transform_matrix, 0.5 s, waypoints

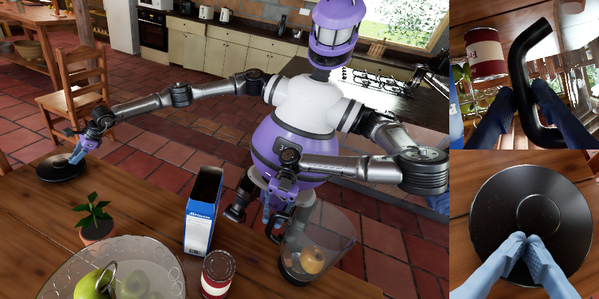R 689 -651 900, 56 -25 -79, -40 -91 0, 0. L 532 95 1004, 89 17 -43, -19 98 0, 19. Camera 987 140 1525, -72 -37 -58, -54 83 14
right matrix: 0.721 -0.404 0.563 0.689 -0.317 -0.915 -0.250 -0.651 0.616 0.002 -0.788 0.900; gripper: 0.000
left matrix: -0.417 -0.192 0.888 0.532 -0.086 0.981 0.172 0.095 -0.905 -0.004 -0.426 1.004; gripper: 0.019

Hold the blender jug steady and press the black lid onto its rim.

right matrix: 0.647 -0.447 0.618 0.690 -0.321 -0.895 -0.311 -0.652 0.692 0.003 -0.722 0.908; gripper: 0.074
left matrix: -0.418 -0.192 0.888 0.531 -0.085 0.981 0.172 0.095 -0.905 -0.004 -0.426 1.004; gripper: 0.000
